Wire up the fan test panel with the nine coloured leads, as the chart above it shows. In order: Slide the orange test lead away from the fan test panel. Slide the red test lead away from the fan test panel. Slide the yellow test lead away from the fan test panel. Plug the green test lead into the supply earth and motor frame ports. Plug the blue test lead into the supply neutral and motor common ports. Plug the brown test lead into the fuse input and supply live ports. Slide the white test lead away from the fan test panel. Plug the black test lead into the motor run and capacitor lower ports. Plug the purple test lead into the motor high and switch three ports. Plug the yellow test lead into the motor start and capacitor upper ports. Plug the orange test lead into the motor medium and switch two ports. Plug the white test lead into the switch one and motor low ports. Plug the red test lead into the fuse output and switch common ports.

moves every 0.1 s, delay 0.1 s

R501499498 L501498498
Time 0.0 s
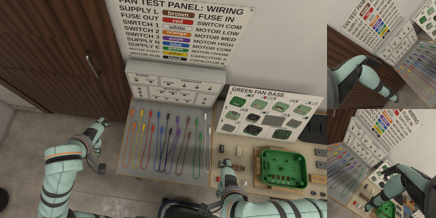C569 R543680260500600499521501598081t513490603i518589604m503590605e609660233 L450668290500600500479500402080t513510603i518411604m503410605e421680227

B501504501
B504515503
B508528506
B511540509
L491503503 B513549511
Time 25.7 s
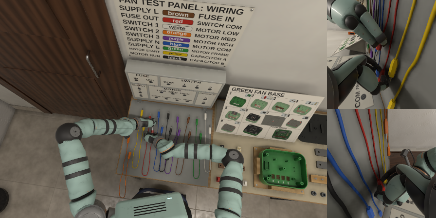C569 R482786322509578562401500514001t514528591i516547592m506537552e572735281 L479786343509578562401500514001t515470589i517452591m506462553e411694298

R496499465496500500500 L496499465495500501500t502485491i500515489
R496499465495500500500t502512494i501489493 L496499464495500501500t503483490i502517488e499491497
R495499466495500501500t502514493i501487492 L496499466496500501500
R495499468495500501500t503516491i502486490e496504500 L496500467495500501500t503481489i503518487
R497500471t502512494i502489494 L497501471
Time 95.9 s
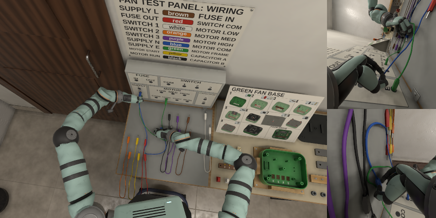C569 R493786332496576564400500493003t514527590i515547591m506538553e581730278 L466764366542581540410534525000t515467590i516457591m506462553e407700298

R491501515t502510496i502491495
R493501511
R496501508
R498502506
R499502504
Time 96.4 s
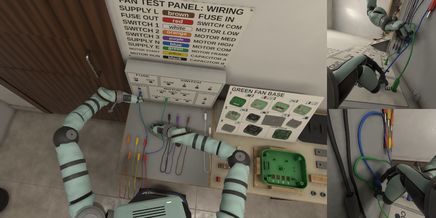C569 R490786337496576564400500493002t514527590i517547591m506538553e576729281 L466764366542581540410534525000t515467590i516457591m506462553e407700298

hold
hold
R501500502
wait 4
R501501501
Rt501505498i500497498m500499503
R501502502t500498500i499505499m500499507
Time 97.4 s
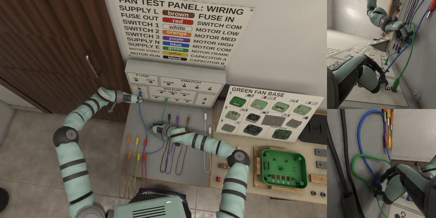C569 R489786337496576564400500493002t514528591i517547592m506537554e576729281 L466764366542581540410534525000t515467590i516457591m506462553e406700298

Rt500495501i498508500m500500507
Ri498509501m500500505
Rt500496500m500500504
Rt500499499i499502500
hold
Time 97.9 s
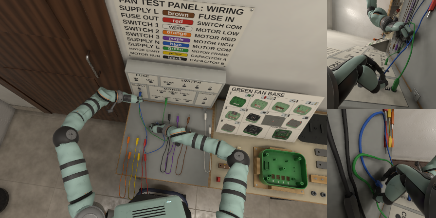C569 R489787337496576564400500493011t514523591i514556592m506536562e576729281 L466764366542581540410534525000t515467590i516457591m506462553e406700298

R501499501i500499500
R501498501
R502497500500499500500
R504497498500495500500
R505498498499492500500
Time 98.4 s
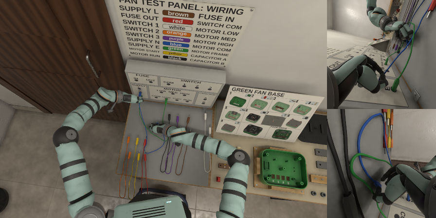C569 R490785336494576565401501490010t514523590i514555592m506536563e577727281 L466764366542581540410535525000t515467590i516457591m506462553e406700298

R504499498499491500500
R502500499499492501500
R501502500499493501500e492480505
R500503501500495500500
R500504501
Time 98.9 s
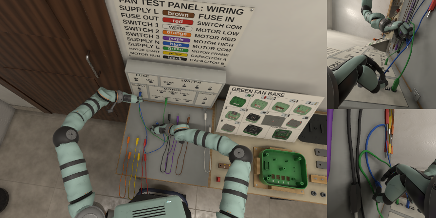C569 R490786335484576563403500476010t514523590i514555592m506536563e574717283 L466764366542581540410535525000t515467590i516457591m506462553e406700298

R500504501500499500500
R501504501
hold
hold
R503502502499497499500t501504500i501495500
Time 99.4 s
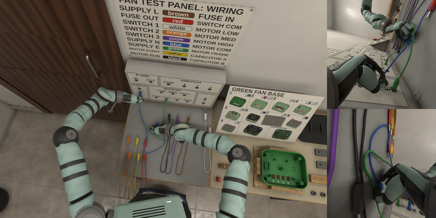C569 R490787336484576563403500475010t514523590i514555592m506536563e573717283 L466764366542581540410535525000t515467590i516457591m506462553e406700298

R502502503499493499500e503512498
R501502504500491500500e505521496
R502502504500491501500t500503500i500495500e506528493
R504502504500494501500i500495500
Rt500498500i500499500
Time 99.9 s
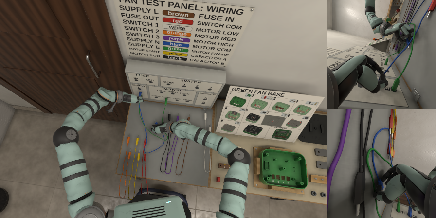C569 R490787336475576560407500462003t515527590i515550592m506536563e576727281 L466764366542581540410534525000t515467590i516457591m506462553e407700298

Rt501506497i502492496m500500498
Rt502514492i503485491m500500497
Rt502519489i504482488
Rm500500497
Rt502518490i503483489m500500497
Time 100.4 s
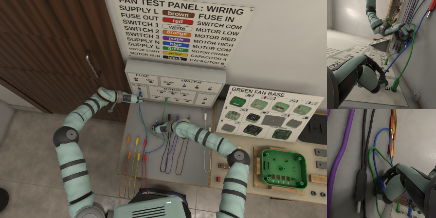C569 R490787337475576560408500462001t515529589i516548590m506537560e576727281 L466764366542581540410534525000t515467590i516457591m506462553e407700298

hold
Rt502518490m500500497 Lt503480488i504518486
Ri504482488 L501499504t502487492i503512491m500500502
L500498500t500499499i500499498m500501506
Rt502519489m500500498 L500499499t499509501i498489500m500500507
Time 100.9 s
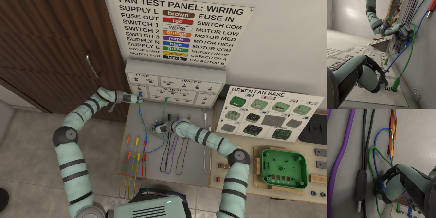C569 R490787337475576560408500462000t515529589i516548591m506537556e576727281 L466764365542581541410534525000t515467590i516457591m506462554e406700298

L500498498t499511502i498487501m500501506
L499495496t499512501i498487501m499500504
R503501498i504481488m500501498 L497492494t500505500i499495500
R509497494 L496490491m500500502
R515492491500501500500 L495488488t500499500i500502500m500500501
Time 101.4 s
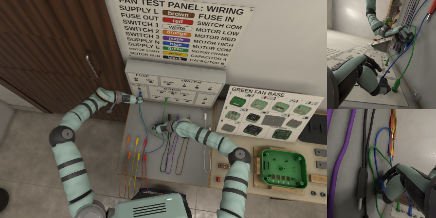C569 R492787336475576560408500462000t515530589i515548592m506537553e578725281 L465762364542581541409534525012t514478590i514443591m505463562e402696295

R514483495499504500500 L494487483500500501500
R507477502497507499500t502519488i504480486 L493487478500499502500
R495477512495511499500 L493492478501498502500e482492487
R486479520494515498500t502518490i504482488e486487505 L494496481502498503500e485496489
R481481524493517498500t501515492i503484490e460469513 L496499487502497504500
